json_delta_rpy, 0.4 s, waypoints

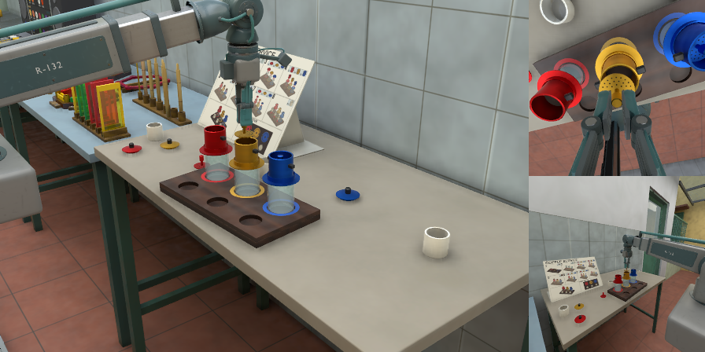R 594 -132 199, -1 1 -100, -26 -97 -1, 11. Base. Camera -68 -1116 585, 54 74 -41, 81 -59 -2

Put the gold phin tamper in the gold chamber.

{"arm": {"position": {"x": 0.7, "y": -2.6, "z": -1.2}, "rotation": {"roll": -0.5, "pitch": -0.2, "yaw": -0.1}, "grip": 0.07}, "base": {"forward": 0.0, "left": 0.1, "turn_left": 0.0}}
